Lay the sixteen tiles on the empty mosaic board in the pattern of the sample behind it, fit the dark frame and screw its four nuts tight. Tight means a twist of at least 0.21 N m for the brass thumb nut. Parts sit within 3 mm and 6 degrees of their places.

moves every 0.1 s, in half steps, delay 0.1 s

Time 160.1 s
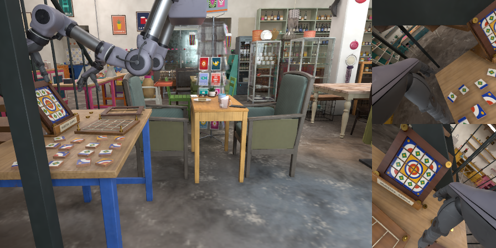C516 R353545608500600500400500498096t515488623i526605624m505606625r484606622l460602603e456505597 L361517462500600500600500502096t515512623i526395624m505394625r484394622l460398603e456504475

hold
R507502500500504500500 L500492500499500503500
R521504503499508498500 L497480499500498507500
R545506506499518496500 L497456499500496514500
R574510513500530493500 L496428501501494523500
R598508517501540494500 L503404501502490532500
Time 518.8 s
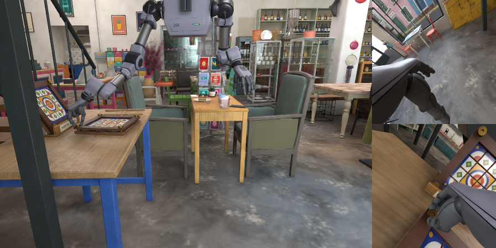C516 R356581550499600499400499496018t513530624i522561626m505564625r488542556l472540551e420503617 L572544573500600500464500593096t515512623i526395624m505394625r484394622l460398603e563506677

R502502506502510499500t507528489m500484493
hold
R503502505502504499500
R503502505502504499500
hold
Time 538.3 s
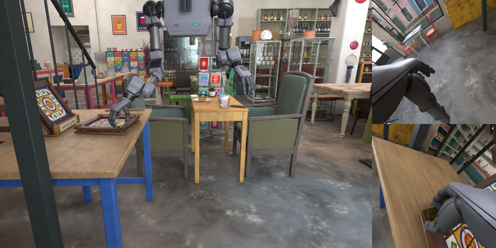C516 R414580542500600500419500441039t515520624i523574625m505574625r489540566l473538559e454514634 L572544573500600500464500593096t515512623i526395624m505394625r484394622l460398603e563506677

R497470499
R484470501500496500500
R460478505500490500500
R430488511500482500500
R399494514500474500500
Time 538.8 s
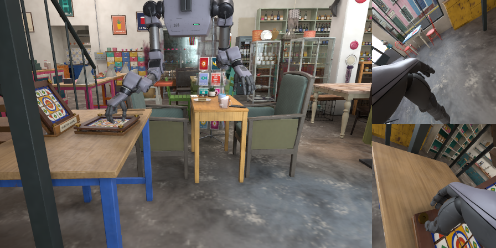C516 R407575543500600500424500435039t515520624i523574625m505574625r489540566l473538559e448514636 L572544573500600500464500593096t515512623i526395624m505394625r484394622l460398603e563506677

R380498518500468500500
R366500520500464500500
R365500521500462500500
R365500521500464500500
R375504518498468501500
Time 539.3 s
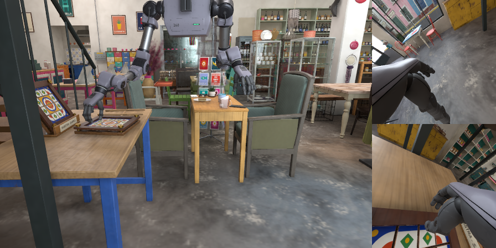C516 R374575548500600501447501415039t515520624i523574625m505574625r489540566l473538559e420511641 L572544573500600500464500593096t515512623i526395624m505394625r484394622l460398603e563506677

R393512516498472501500
R424516512499478498500
R454516507499488498500
R476510504500494500500
R494506502
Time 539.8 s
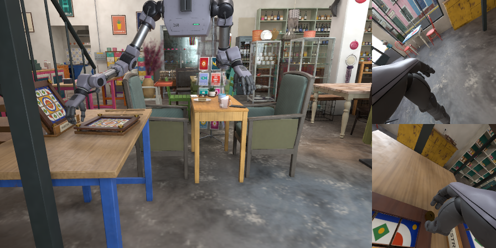C516 R356578550500600500462500408039t515520624i523574625m505574625r489540566l473538559e406504638 L572544573500600500464500593096t515512623i526395624m505394625r484394622l460398603e563506677

hold
hold
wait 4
R502500499
hold
hold
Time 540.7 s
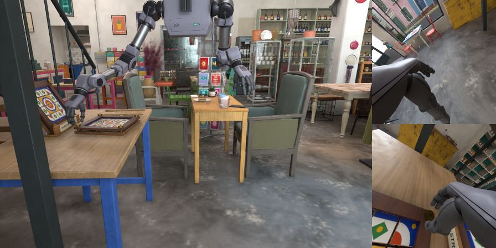C516 R356578550500600500462500407039t515520624i523574625m505574625r489540566l473538559e406504638 L572544573500600500464500593096t515512623i526395624m505394625r484394622l460398603e563506677

hold
R503512501t500503500i500497500m500496500
R503522501t500504500i500496500m500495500
R504520499t500504500i500496500m500495500
R502508499t500504500i500496500m500495500
R499502498t500504500i500496500m500495500
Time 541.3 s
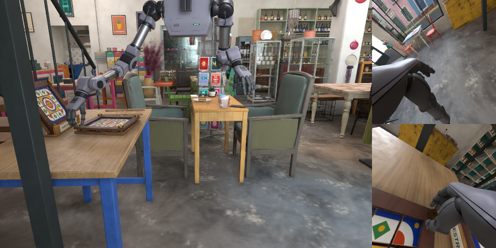C516 R357582550500600500462500407030t515524624i522569625m505568625r489540566l473538559e408505636 L572544573500600500464500593096t515512623i526395624m505394625r484394622l460398603e563506677

Rt500504500i500496500m500495500
Rt500504500i500496500m500495500
Rt500499500i500496500m500499500
Ri500496500
Ri500496500
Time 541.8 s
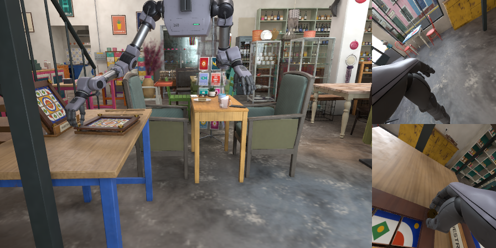C516 R356582550500600500462500407024t515525624i522563625m505565626r489540566l473538559e408505635 L572544573500600500464500593096t515512623i526395624m505394625r484394622l460398603e563506677

Ri500496500
Rt501508498i500498499m500495498
R501502502t502517496i500494498m500491497r500501498l500500498
Rt501515497m500492497r500500497
R500500500500506500500t501516496i499493498m500491497l500500497
R500500500500514500500t502519495i499491497m500489496r500500497
R500500500500524500500t502520494i499490497r500500497l500500498
R500500500500532500500t503520494i499491497m500488495l500500498
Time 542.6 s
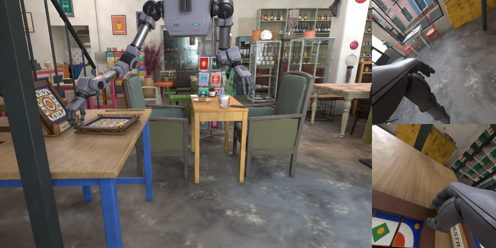C516 R357582550500600500456500410020t514528624i522562625m505564626r489540562l473538556e409505635 L572544573500600500464500593096t515512623i526395624m505394625r484394622l460398603e563506677

R500500500500534500500t504523492i499489496m500487494r500500497l500500498
R498500501500532500500t505526491i499488496m500485494l500501498
R498500501501522502500t506529489i499487495m500484493r500501497l500501498
R498500504501512502500t503526489m500483492l500501498
R496500505501506502500t502525490r500501498l500501498
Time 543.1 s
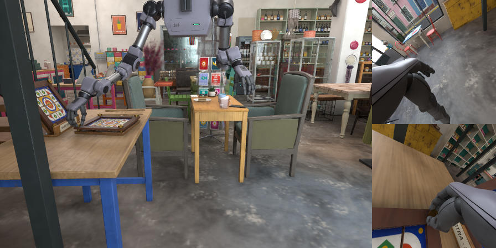C516 R357582550500600500436500423016t516531623i522559624m505565626r488541558l473539553e413507634 L572544573500600500464500593096t515512623i526395624m505394625r484394622l460398603e563506677

R496500505500504500500r500501499
R496500505500504500500
hold
R496500505503502501500i499490496r500501499l500501499
hold
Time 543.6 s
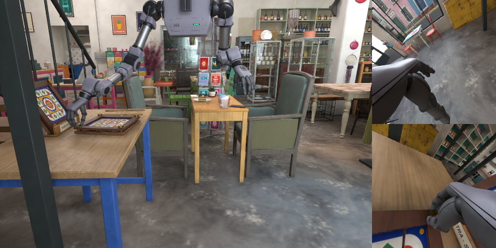C516 R357582549500600499433500426016t515531623i522559624m505565626r488542556l472539551e413507634 L572544573500600500464500593096t515512623i526395624m505394625r484394622l460398603e563506677

hold
Rt502519493i499492497m500486494
R494500506t500507498i500497499m500495498
Rt500499500i500501500m500501500
R494498506500494500500
R494494506500476500500
R493494504500454500500t500499500i500500499m500501500
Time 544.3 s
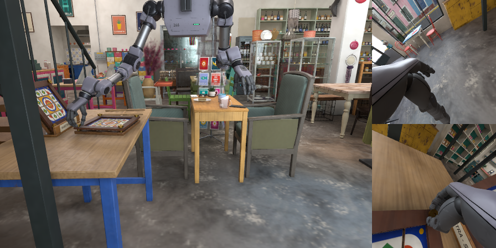C516 R357582550500600500435500424020t516529624i522562625m505566626r488543556l472540550e412507635 L572544573500600500464500593096t515512623i526395624m505394625r484394622l460398603e563506677

R495496503501432502500t499498500i500501500m500503500
R497498502500420500500t499494500i501506500m500506500r500499503l500499503
R497500499500424500500t498494500i501507500m500504499r500499505l500499504
R499502498499446498500t499496500i501508500r500499505l500499504
R502502499499468498500i500503501r500499506l500499505
